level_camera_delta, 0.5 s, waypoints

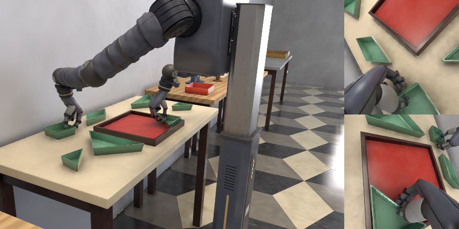R -25 448 1381, 31 94 16, -87 35 -34, 0, tips 15 39 124, 23 54 125, 6 53 125, -10 43 56, -22 42 51. L -427 468 1274, -24 91 -35, -52 -42 -74, 20, tips 15 -29 124, 24 -64 125, 7 -64 125, -10 -40 66, -21 -39 60. Base. Camera 491, 1 29 96, 100 -4 0

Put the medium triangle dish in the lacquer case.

R500500500500500500503t500497500i500502500m500502500r500500500l501499501 L500500500500500500486t500493500i500507500m500508500r500500499l500500500 B500500500
